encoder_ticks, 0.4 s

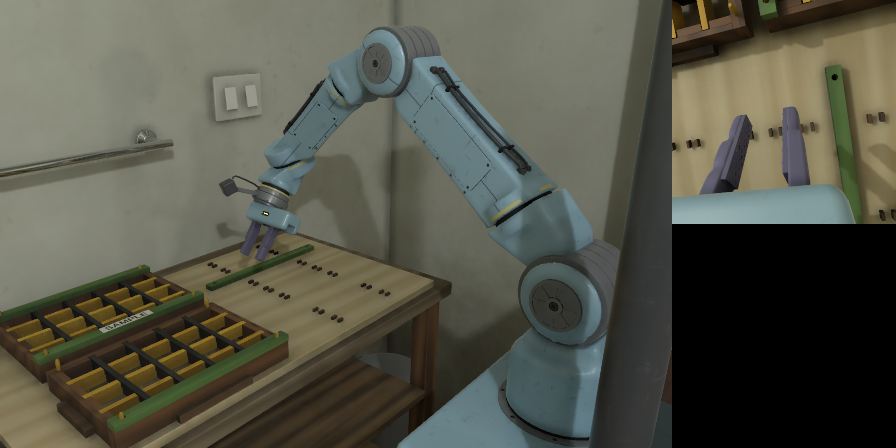R joints 4 43 -1 88 -117 -71 -102, 631 75 99, -1 60 -80, 100 2 0, 31. Torso joints 520. Base. Camera -173 700 500, 64 -69 -33, -73 -68 -1
2089,2541,2041,3052,719,1236,892,31,520,0,0,2048

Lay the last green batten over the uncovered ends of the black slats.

2163,2652,2042,2833,726,1087,974,31,519,0,0,2048
